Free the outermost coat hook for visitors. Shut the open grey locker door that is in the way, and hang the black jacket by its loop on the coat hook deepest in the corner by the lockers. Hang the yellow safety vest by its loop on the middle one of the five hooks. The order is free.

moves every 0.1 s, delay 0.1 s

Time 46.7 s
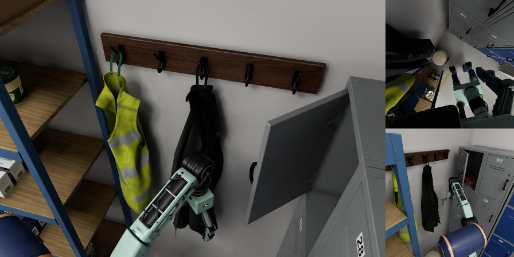C543 R505731391501600500550500413138e452707337

hold
R500498500
R500494500e500494500
R500488500e499487499
R500482500e499481499
R500478500e501480501
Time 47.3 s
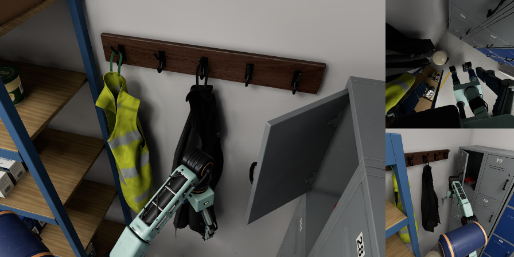C543 R505728391501600500550500413138e452704337

R500474500e502480501
R500474500e501479501
R500478500e500478500
R500478500e499478500
R500478500e499478500
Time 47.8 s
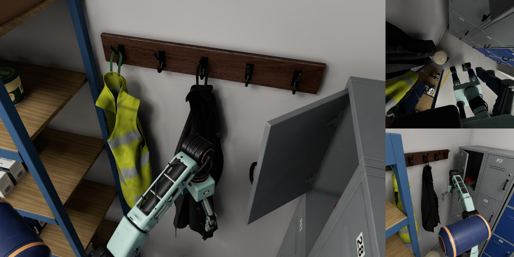C543 R505714391501600500550500413138e453693337

R500476500e499478499
R500477500e500478499
R500477500e500478499
R500479500e500478500
R500479500e500479500
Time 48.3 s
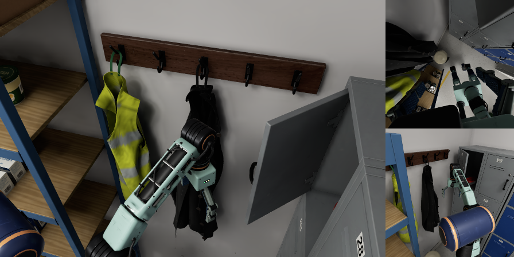C543 R505702391501600500549500413138e453680337

R500478500e500478500
R500477500e499478500
R500478500e500478500
R500481500e499478499
R501487500e497480497
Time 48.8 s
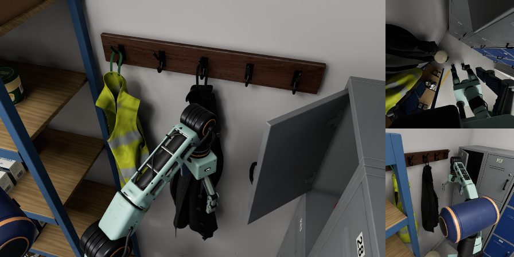C543 R505690391501600500550500413138e453668337

R500493500e498488498
hold
hold
hold
hold
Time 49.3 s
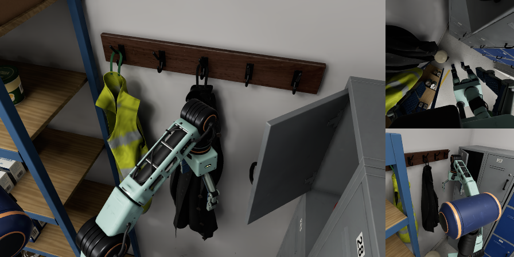C543 R505687391501600500550500413138e452663337

R503500501501501498460
R507501502501503495460
R512502502502505491460
R516503503503506487460
R518503503504507485460
R520504504505508484460
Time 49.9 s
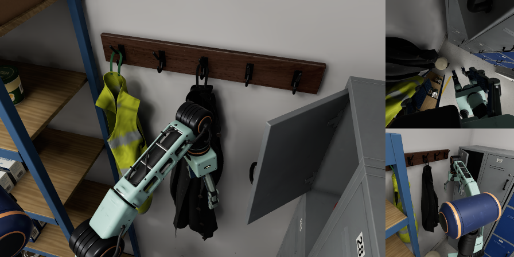C543 R510688392513599503543497410105e448661333

R520504504505508484460
R521504504504508484460
R520503504504509484460
R521504504504509483460
R520504504504508483468
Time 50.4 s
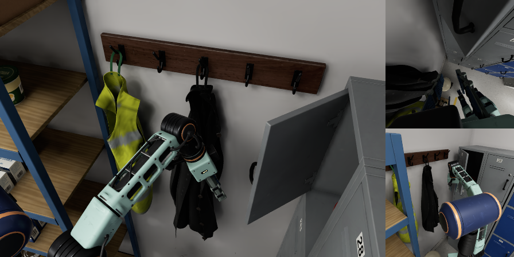C543 R521690394542591506527493404032e441659326

R520503504504508483500
R520503503504508484500
R520504503504507485500
R520504502504507485500
R519503499504507486500
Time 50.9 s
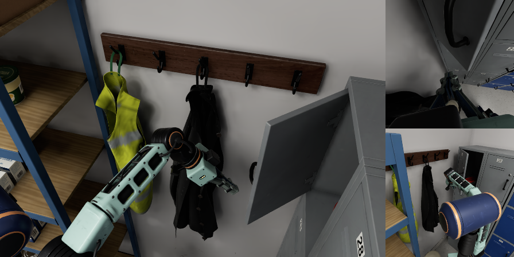C543 R532693396568574503510495401000e437659322

R519502494504506488500
R520502489503505490500
R520501481502503493500
R519500475
R519500470
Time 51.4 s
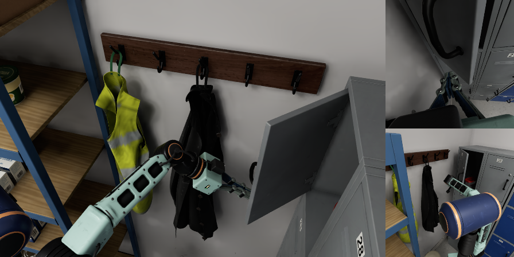C543 R543694391581558499499500400000e436659320

R520500469
R524500469
R527500470
R530500470
R533500472500501499500
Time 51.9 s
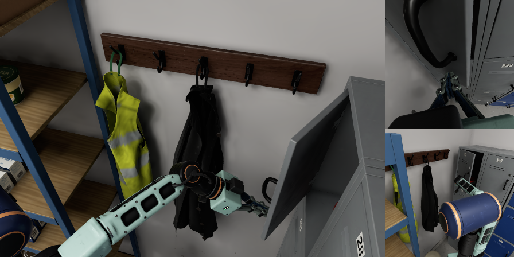C543 R555694375582558500500500400000e434658316

R532499477
R530500481
R523500488
R518500491
R513499495
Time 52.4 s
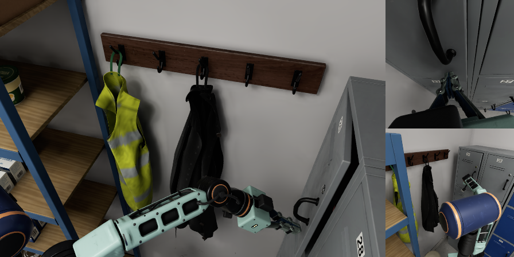C543 R572694363582558499499500400000e439659319

R510500496
R507500498
R504500499
hold
hold
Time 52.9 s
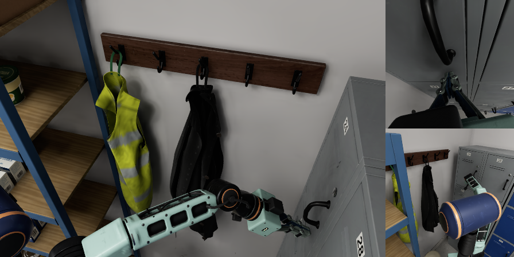C543 R577694361582557499499500400000e442659321

hold
R502500500
R504500499
R505500499
R506500499
hold
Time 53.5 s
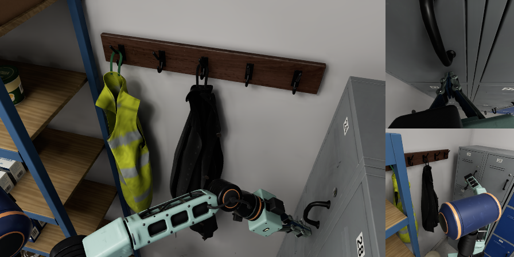C543 R577694361582557499499500400000e442659322

hold
R500499501500497500500
R493497504500494500500
R482495509500490500500
R471493514500486500500
R466491517500483500500
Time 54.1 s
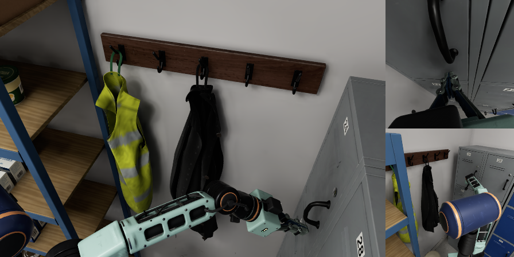C543 R574693363581558506508500400000e439659319

R466492518501482501540
R467491518501481501540
R468490518501481500540
R469490518501482500540e490503475
R470490518501482500540e495504475
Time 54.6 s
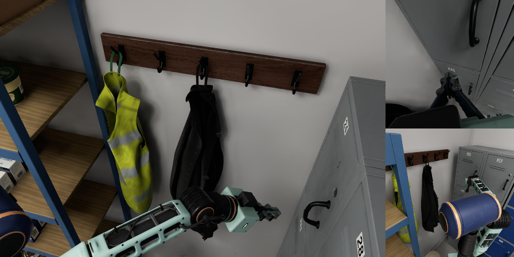C543 R555688373575557533540500408000e427659306

R471490519501481500540
R472489518501482499540
R473489519502482499540
R472489519502482499540
R474488518503483498540
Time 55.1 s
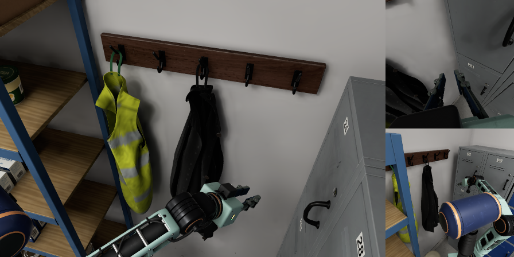C543 R541683382563555555566501425029e426662294

R474487519504483498540
R475487519505484498540
R476486519506485497540
R476486520507485497534
R478485520508486497500e518508481
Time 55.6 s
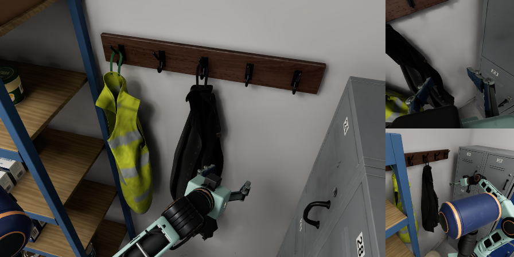C543 R525675393542547577587502451107e431664284

R480484520510488496500e519509480
R480483520511489496500e520510480
R480483520513490496500
R482482521515491496500
R485482521515493496500
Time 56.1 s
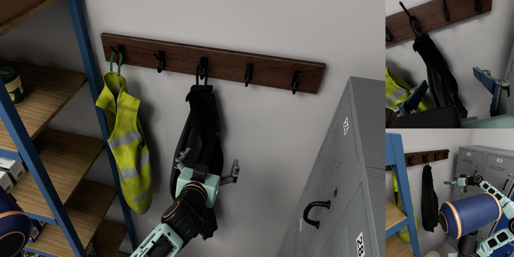C543 R514666404526528592596502472127e441669275

R485482522516494496500
R486482523517494496500
R488483524517495496500
R491484525518496496500
R492484527518496496500
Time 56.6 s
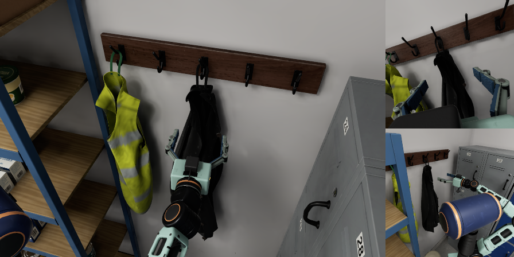C543 R506656416516498599599501484127e463678269

R495486527517497497500
R497489525515499498500
R497492519512499498500
R499495511508500499500
R500497504504500500500
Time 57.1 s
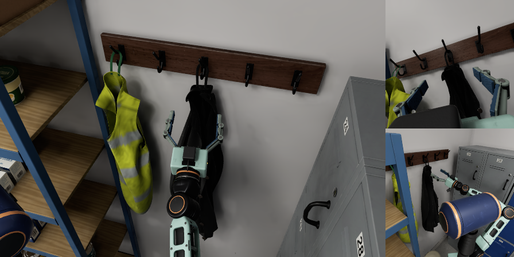C543 R504650430511469595599500488127e496696279

R499499501
hold
hold
R501500506
R502499513
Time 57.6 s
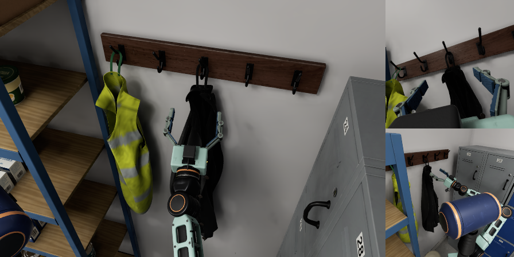C543 R504649431511466593599500488127e500698282

R504498523
R505498531
R506498533
R506497531
R504497525
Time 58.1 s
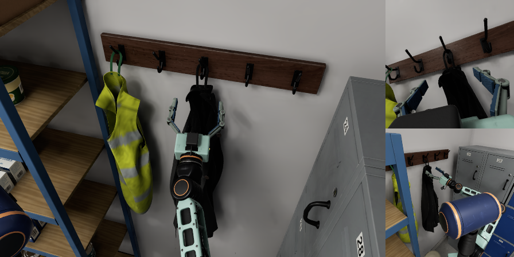C543 R506648444511466593599500489127e503696295

R502498520500501500500
R502499513
R502499507
R501499503
hold
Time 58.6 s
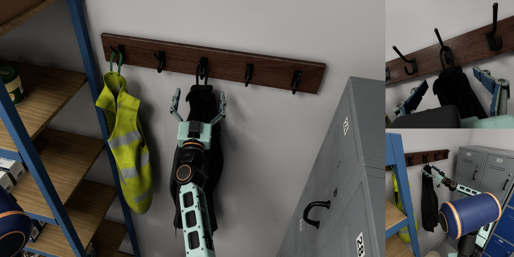C543 R508647454511466593599500488127e505695304

R499500500
R500500499500500500460
R500500499500500500460
R500500500500500500460
R500500501500500500460
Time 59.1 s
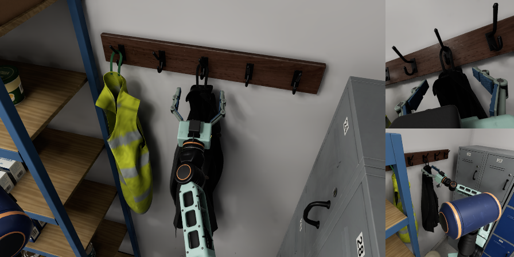C543 R508647454511466593599500488120e505694304

R500500500500500500460
R500500500500500500460
R499500500500500500490
R498500500500499500490
R498500500500499500490
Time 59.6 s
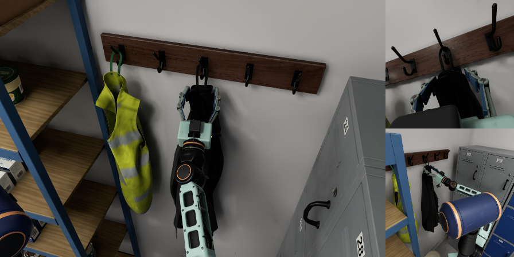C543 R508647454512466593599500487086e504694305

hold
hold
hold
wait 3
R498499498497500499500
R498499494494500500500
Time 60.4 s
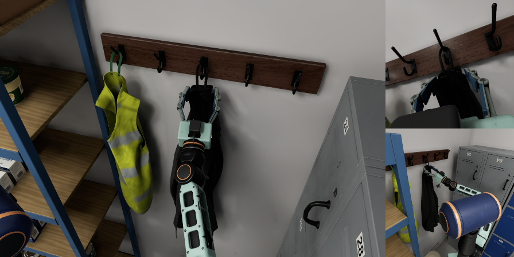C543 R508647454512466593599501488086e505694305

R497497488489500501500
R497495483485500501500
R497493479483500501500
R497491477483500501500
R496488476485501501500
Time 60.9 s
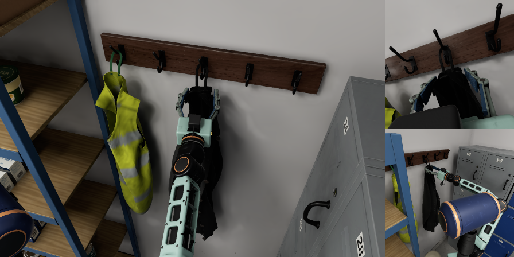C543 R507646450511485598599500488086e480674297

R496486477488501502500e449478507
R497482481e469488505
R498476483e488496499
R499470483504500499500
R498470487506500499500
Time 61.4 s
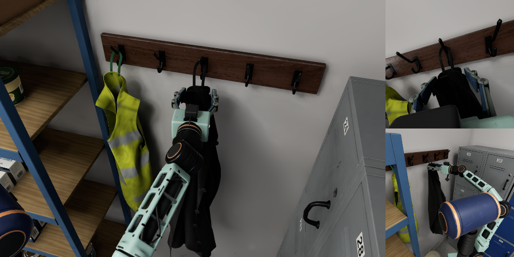C543 R505640442512507599599500488086e457663299

R496477485507500499500
R495484478507501499500
R498492469506501500500
R504498468505502500500
R516501473504503499500
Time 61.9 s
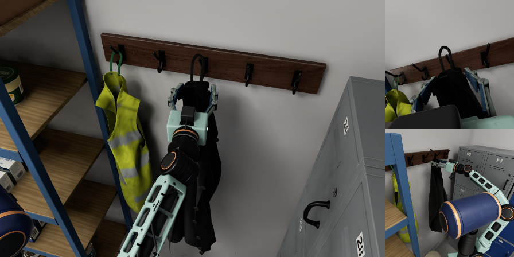C543 R503628430513495599599500487086e458666289

R527502479504504499500
R538503484504505499500
R545503488505507499500
R548503490506508498500
R548503491506508498500
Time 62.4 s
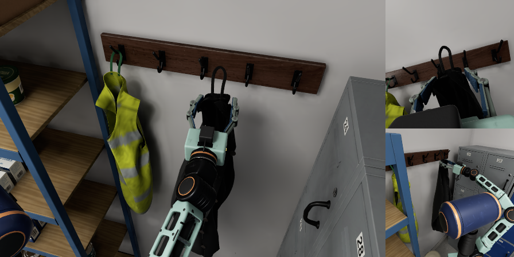C543 R520630419521486597598499479086e467673280

R549503490506508499500
R547503491506508499500
R545503492506508499500
R541502494505507499500
R538502497504505499500
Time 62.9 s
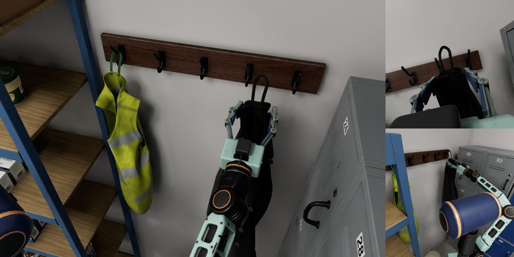C543 R544633415531476592595499468086e483683280

R533501500503503500500
R529500502502502500500
R524499503
R516499502
R509498501
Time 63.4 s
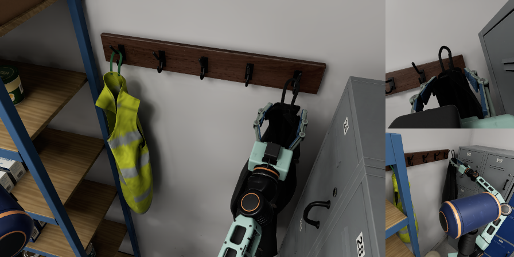C543 R565635415537471588592500462086e494689286

R503498500
hold
hold
hold
hold
